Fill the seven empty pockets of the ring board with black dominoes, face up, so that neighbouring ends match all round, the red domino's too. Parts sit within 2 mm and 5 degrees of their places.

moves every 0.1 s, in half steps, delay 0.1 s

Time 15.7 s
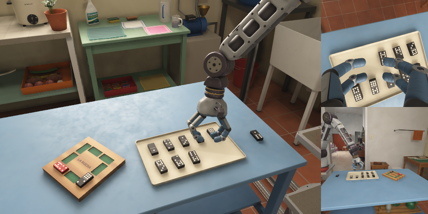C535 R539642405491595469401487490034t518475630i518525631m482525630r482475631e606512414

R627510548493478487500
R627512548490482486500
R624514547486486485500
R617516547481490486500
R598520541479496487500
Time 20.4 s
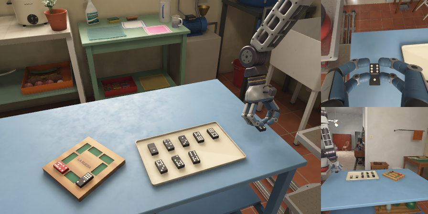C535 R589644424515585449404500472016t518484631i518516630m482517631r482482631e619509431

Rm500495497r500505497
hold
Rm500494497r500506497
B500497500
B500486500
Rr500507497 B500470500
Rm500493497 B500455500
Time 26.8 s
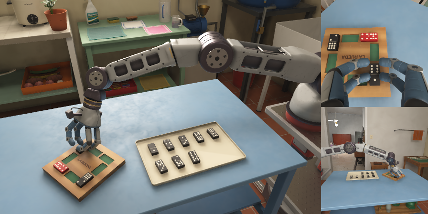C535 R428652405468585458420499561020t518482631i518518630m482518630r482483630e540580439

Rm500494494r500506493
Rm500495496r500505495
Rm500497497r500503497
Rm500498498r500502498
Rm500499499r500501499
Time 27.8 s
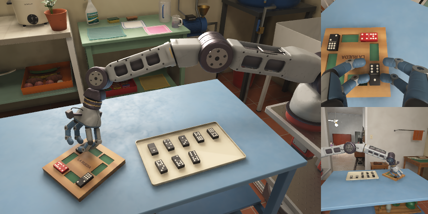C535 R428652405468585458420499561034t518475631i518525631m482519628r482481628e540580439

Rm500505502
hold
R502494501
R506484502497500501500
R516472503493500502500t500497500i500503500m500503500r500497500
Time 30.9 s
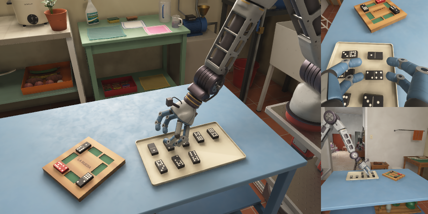C535 R501648413441576474460500591051t518466633i518533632m482533632r482467632e583518437

R501534496
R500524500
R500514500
hold
hold
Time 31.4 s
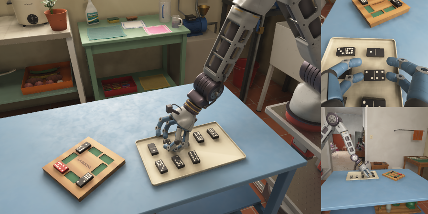C535 R501654413441577475460499592051t518466633i518533632m482533632r482467632e578521436

Rt500503498i500498498m500498498r500501498
Rt500506498i500495498m500495498r500505498
hold
Ri500496500m500496500
Rt500502500i500499500m500499500r500501500
Ri500498500m500497500r500502500
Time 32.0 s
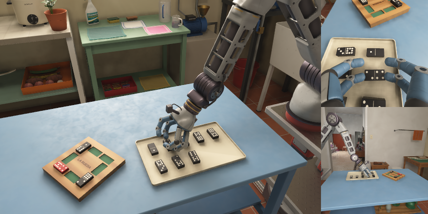C535 R501654413441577475460499592040t518472631i518528631m482529631r482471631e578521436

Rr500503500
hold
Rm500497500r500504500
Rm500496499r500504499
hold
Rr500505499
R500498500m500495499
R499488497497500501500r500505498
R495474496496500505500m500494498r500506498
R480460490491496508500
R457452478484490510500
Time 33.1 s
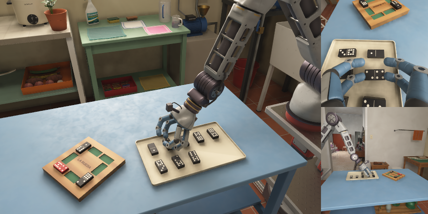C535 R501651412440576474460500592038t518473631i518527631m482529632r482471632e580520436

R435454467476484509500m500493497r500507497
R422462461475480507500
R415474458477476501500
R409482455480474498500m500492497
R407490456484472497500r500508497
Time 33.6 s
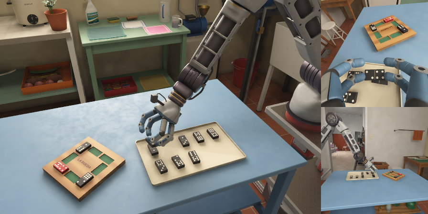C535 R485641403441566454448513584038t518473631i518527631m482529631r482471631e576523439

R406494454489472496500m500491496r500508496
R406496454495474494500
R406500454503474497500r500509496
R407502454509476499500m500491496
R407504454511480499500m500490496r500510496
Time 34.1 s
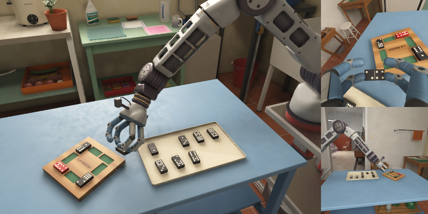C535 R462639391457565437431521569038t518473631i518527631m482529631r482471631e561538439

R409504455515484500500
R409508457518488503500r500511496
R413510458519490506500m500489496
R418514460518494508500
R429514467516498509500r500512495
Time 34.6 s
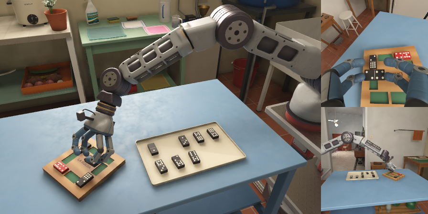C535 R440642380466573441421512560038t518473631i518527631m482529631r482471631e548561432

R444516472513500511500
R460516481510502509500m500488495r500513495
R476516488
R489512494503500503500
Rm500487495r500514495
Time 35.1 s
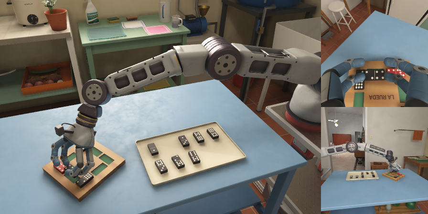C535 R427646374462577449421501561038t518473631i518527631m482529631r482471631e542580426

hold
hold
Rr500515494
R498502499m500486494
R499510497501502503500
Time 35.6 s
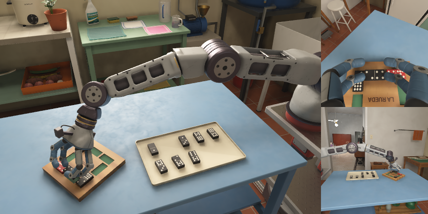C535 R427647374461577449420499560038t518473631i518527631m482529631r482471631e542582426

R499518497503502503500r500516494
R501516498m500485494
R500514500
R500508500r500517493
R500506500t500497500i500502500m500487494r500515494
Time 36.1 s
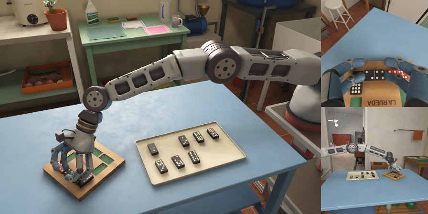C535 R427650373460577451421498561038t518473631i518527631m482529631r482471631e542582425

Rt500494501i500506501m500490496r500511496
Rt500493502i500507502m500492498r500510498
Rm500493499r500509499
Rm500494499r500508499
Rt500499501i500501501m500494499r500506499
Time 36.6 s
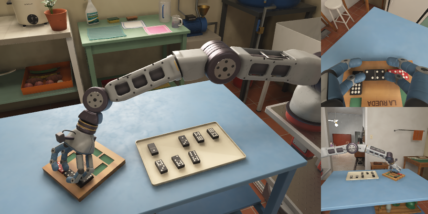C535 R427651373460577451421498561051t518466633i518533633m482529632r482472632e542582425

Rm500495499r500505499
Rm500496500r500504500
Rm500497500r500503500
Rm500498500r500502500
Rr500501500
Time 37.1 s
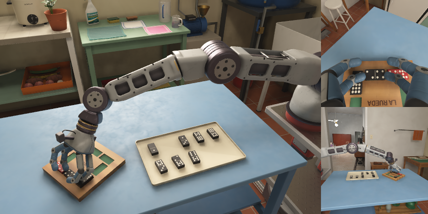C535 R427651373460577451421498561052t518466633i518534633m482529633r482472632e542582425

R498498499m500499500r500499501
R498494499m500501500r500498501
R500492500r500497501
R500492500m500504500r500496500
Rr500496500
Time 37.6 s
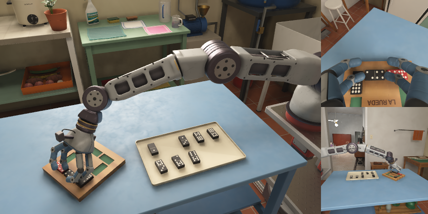C535 R427650373460577451421498561052t518466633i518534633m482530633r482470633e542582425

Rm500504501
R500498500r500498500
hold
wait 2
R502490501499498502500
R508480500502496501500t500502498i500498498m500498498r500502498
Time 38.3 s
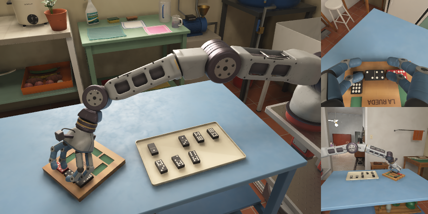C535 R426649373460577451421498561052t518466633i518534633m482534634r482466633e542582425

R529466503506490500500t500506497i500495497m500495497r500505497
R549462505513480500500r500505498
R577460509517470499500i500496499m500496498r500504499
R597472512520460496500t500501500i500495500m500496500r500505500
R613482514520454496500t500501500m500495500
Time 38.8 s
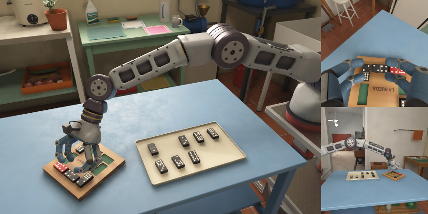C535 R436642375465580452414493550042t518471630i518530631m482530631r482471631e546567426

R617490516520452496500t500502500i500499500m500499500r500501500
R619498516520450496500t500504499i500498499m500498499r500502499
R619504516518448495500t500501500i500499500m500499500r500501500
R619510516515448492500m500499500
R618512518513448492500t500502499i500495498m500494498r500505498
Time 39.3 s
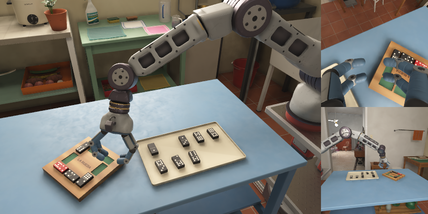C535 R465640379486589456401490510035t518474630i518526630m482526630r482475630e557546427

R616520518509448490500t500501500i500499500m500499500r500500501
R610524518507450492500r500499500
R592530514505458491500i500502501m500502501r500498501
R572532512505466491500
R544532507502478492500
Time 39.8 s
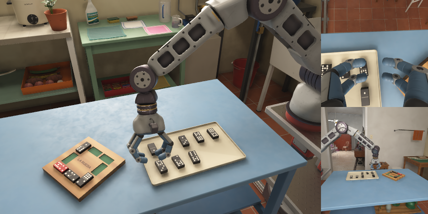C535 R493645384509592462405496468033t518475630i518524630m482524630r482475630e564536428

R522524505502488494500
R506514502
hold
hold
R500500500
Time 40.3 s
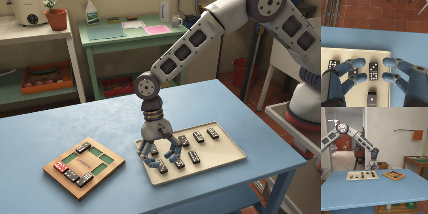C535 R499650385516592464409500458034t518475630i518525630m482524630r482475630e563537427

hold
R502508501
R504524501500498500500
R505534504
R503530503
R502518501
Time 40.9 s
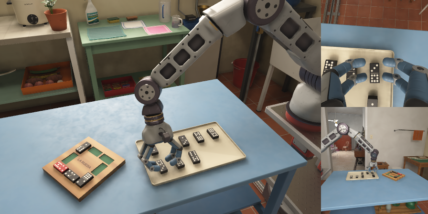C535 R500654385517592465409500458034t518475630i518525630m482524630r482475630e562539427

hold
R500502500
hold
Rt500505500i500497500m500497500r500503500
Rt500506500i500495500m500495500r500505500
hold
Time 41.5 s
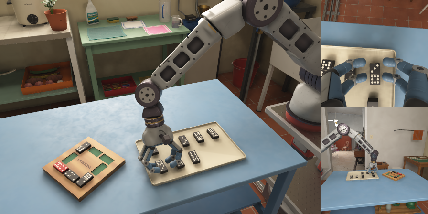C535 R500656385517592465409500458031t518477630i518524630m482523630r482476630e561540426

Rt500503500i500495500m500495500r500505500
Ri500495500m500495500r500505500
Rt500502500
Rt500503500
Rt500499499m500498499r500502499
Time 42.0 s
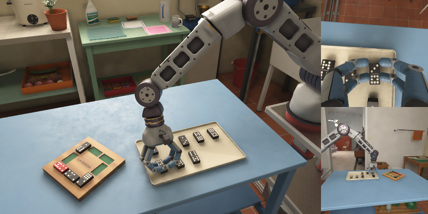C535 R500656385517592465409500458019t518482630i518517630m482517631r482482631e561540426

Rt500500499i500496498m500495498r500505498
Rt500502497i500493496m500491495r500509495
Rt500505498i500492496m500489495r500511495
Rt500504498m500490495
Rt500501500i500498499r500510495
Rt500498503i500507504m500499500r500502500
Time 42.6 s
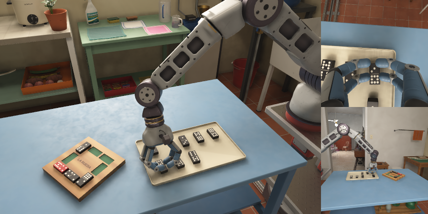C535 R500656385517592465409500458007t518486628i518509627m482517631r482482631e561540426

Rm500498500
hold
R500498500r500503500
R500494500r500503499
R496482499502506501500m500497499
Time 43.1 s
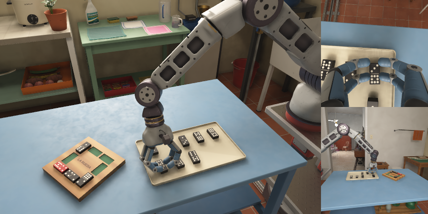C535 R500656385517592465409500458016t518484631i518516630m482517631r482483631e561540426

R487468500505516504500
R471458499513538504500
R456458501520560504500m500496498r500504498
R442464503522576505500
R437474506519582506500
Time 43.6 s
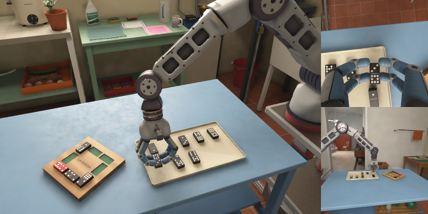C535 R495648385507595469402501480016t518484631i518516630m482518631r482483631e565536426

R437482507515586505500m500495498
R439486508511588504500
R438488512507588504500r500505497
R438492512505588506500m500494497
R441494515500588506500
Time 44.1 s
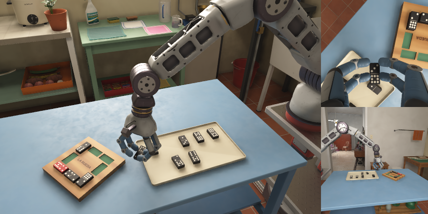C535 R479643388486598485414496551016t518484631i518516630m482518631r482483631e565536423

R443496516500588508500
R443498520498588508500r500506497
R444500518497588510500m500493497
R446504519496588511500
R448506517496588513500m500493496
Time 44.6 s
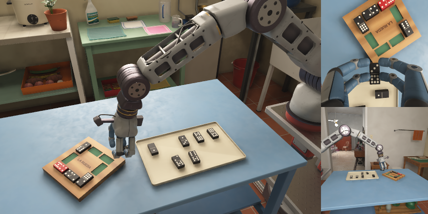C535 R463642392475597499473494596016t518484631i518516630m482517631r482483631e561543420

R452510519496588513500r500507497
R457514518497584516500m500492496
R464518514500572515500r500507496
R472518510500558515500
R481520507499540510500m500492496r500508496
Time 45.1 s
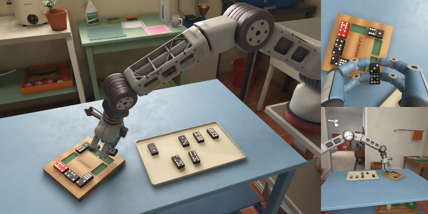C535 R452645397469594517543497590016t518484631i518516630m482517631r482482631e555555416

R491520503500524506500
Rm500491496
R500506500m500491495r500509496
R500500500500500500500
Rr500509495
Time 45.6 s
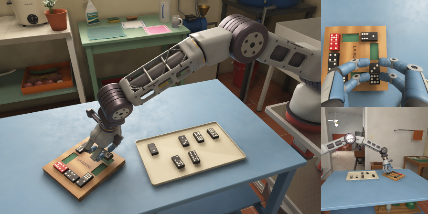C535 R449649398469592524560500580016t518484631i518516630m482517631r482482631e552560415

hold
Rm500490495r500510495
hold
R500508500
R501518498499500502500
R501522498r500511495
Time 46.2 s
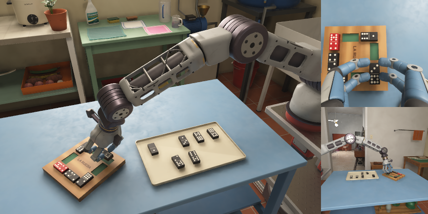C535 R449649398469592524560500580016t518484631i518516630m482517631r482482631e552561415

R502514501m500489494r500511494
R500510500
R500506500t500498500i500502500m500491495r500509494
Rt500495500i500506500m500495495r500505495
Rt500491500i500509500m500499495r500501495
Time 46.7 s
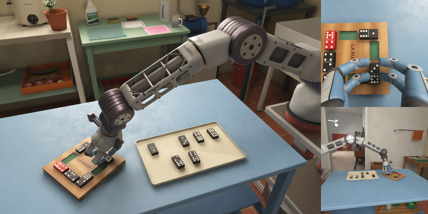C535 R449653398468592523560501580016t518484631i518516630m482517631r482482631e552562414

Rt500493500m500501496r500500496
Rm500502497r500499497
Rm500503499r500497499
R500500500m500505502r500495502
Rm500505504r500494504
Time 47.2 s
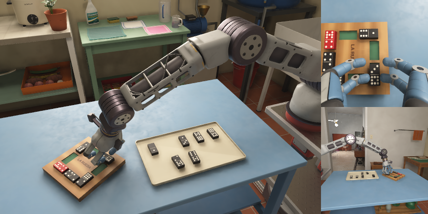C535 R449653398468592523560501580034t518475631i518525631m482519626r482481626e552562414

Rm500504504
Rm500503502
hold
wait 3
R503498499503498499500t500503500i500498500m500498500r500501500
Rt500506500i500495500m500495500r500505500
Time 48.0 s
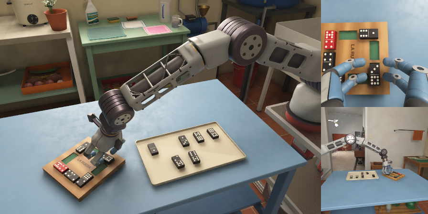C535 R449653398468592523560501580034t518475631i518525631m482525631r482476630e552562414

hold
Ri500495500m500495500r500505500
Rt500502500i500495500m500495500r500505500
Rm500495500
Rt500502500i500497500
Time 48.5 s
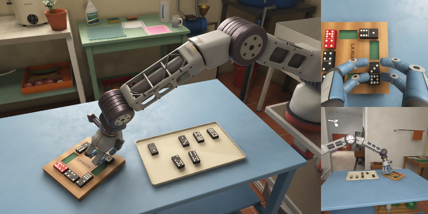C535 R450653398468592524560499580021t518481631i518518631m482518631r482482630e552562414

Rt500499500i500499500m500499500r500501500
Rt500501498i500496498m500496498r500504498
Rt500503497i500493496m500492496r500508496
Rt500505497i500491495m500490495r500511495
hold
Rt500501499i500497499r500510495
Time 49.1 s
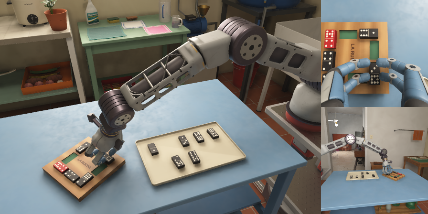C535 R450653398468592524560499580009t518485628i518510627m482517631r482482631e552562414

Rt500498503i500507505m500499500r500502500
Rt500498503i500508505m500498500
hold
R500500500r500503500
R500498500
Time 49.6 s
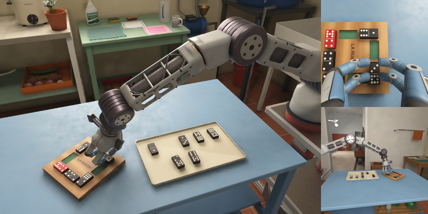C535 R450653398469592524560499580015t518484630i518515630m482517631r482482631e552562414

R500494500m500497499r500503499
R500492500r500503499
R498492499r500504498
R498494499m500496498
hold
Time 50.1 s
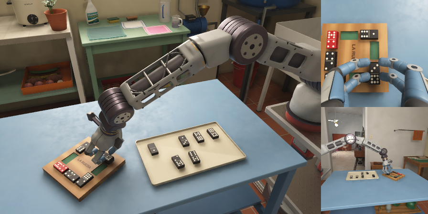C535 R449651398468592524560500580016t518484631i518516631m482517631r482483632e552561414

hold
hold
R503500499506500506500m500495497r500505497
R503500499511502512500
R503504497509502511500
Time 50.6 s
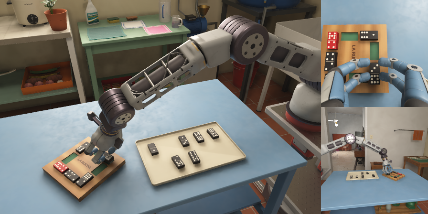C535 R450651398466590526560499580016t518484631i518516631m482517631r482483631e552561414

R500508500505502506500
R500508500m500494497r500506497
R500508500t500498500i500502500m500496497r500504497
Rt500494500i500506500m500500497r500500497
Rt500491500i500509500m500505497r500495497
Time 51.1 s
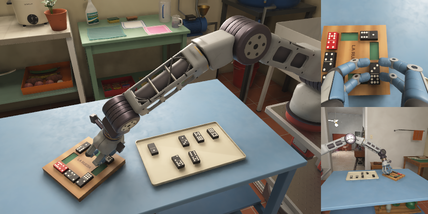C535 R450652398463588530561499579017t518483631i518517631m482518631r482483631e553560412

Rm500506498r500494498
Rm500507500r500493500
Rm500504502r500496502
hold
Rm500501502
Rr500499501
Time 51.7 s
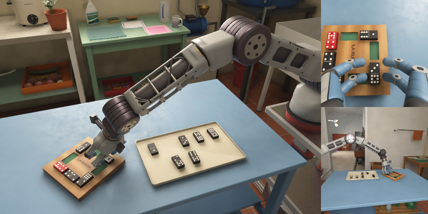C535 R450652398463588530561499579034t518475631i518525631m482525631r482475631e553561412

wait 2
R504490501500496500500
R509480505503492499500
R526466510508478494500
R543464516515462486500
R566464525519444479500
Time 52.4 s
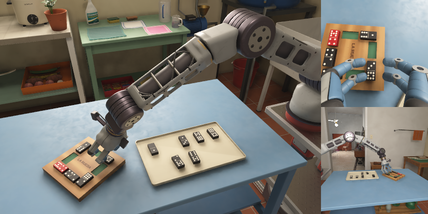C535 R453648399462588529552494585034t518475631i518525631m482525631r482475631e555556413

R578472533525432474500
R585478535525424472500
R585484535528422471500
R585488535529422469500
R585492535529422469500
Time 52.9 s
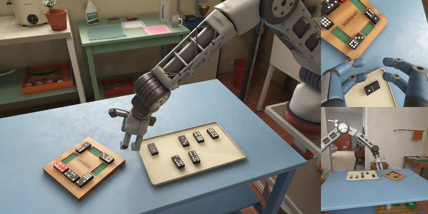C535 R473642407465590526491469595034t518475631i518525631m482525631r482475631e567536419

R583496535529420467500
R582498534529420467500
R578500531529420467500
R577504528527422467500
R575508528528422465500
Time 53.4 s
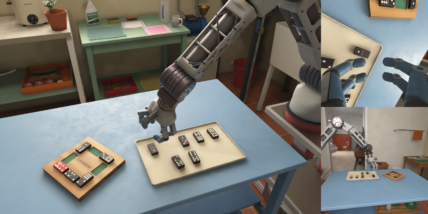C535 R494642416471592527426461555034t518475631i518525631m482525631r482475631e578524423

R576510526528422463500
R573514523527424460500
R567520519525428460500
R556526515522438463500
R544528512518450470500
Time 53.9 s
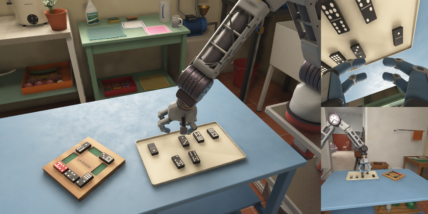C535 R512645422481593533402484489034t518475631i518525631m482525631r482475631e584519425

R527526506511468478500
R516522503507482485500
R506514500
hold
hold
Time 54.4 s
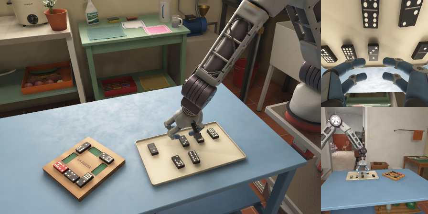C535 R517651423487592537405500468034t518475631i518525631m482525631r482475631e582521423

hold
R499514504
R498526506501502498500
R499530504
R500522500
R500512500
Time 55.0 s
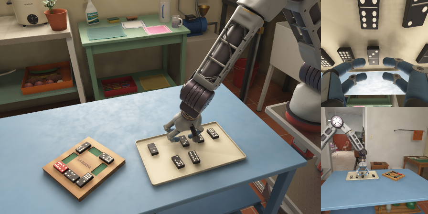C535 R517655424488592537405501469034t518475631i518525631m482525631r482475631e579523422

R500506500
hold
Rt500502500i500498500m500498500r500502500
Rt500505500i500495500m500495500r500505500
Rt500505500m500495500
Rt500504500i500495500m500495500r500505500
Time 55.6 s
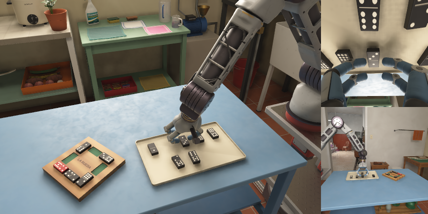C535 R517656424488592537405500469029t518478631i518522631m482522631r482477631e578524422

Ri500495500m500495500r500505500
Rt500502500m500496500r500505500
Rt500502500i500497500
Rt500503500
Rt500501499i500497498m500497498r500503498
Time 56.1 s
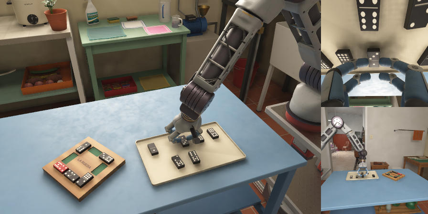C535 R517656424488592537405500469019t518481631i518517631m482517631r482484631e578524422

Rt500502498i500494497m500495497r500505497
hold
Rt500503499i500494498m500495499r500504499
Rt500503499i500495499m500498501r500501501
Ri500496499m500500501
Rt500502499r500499501
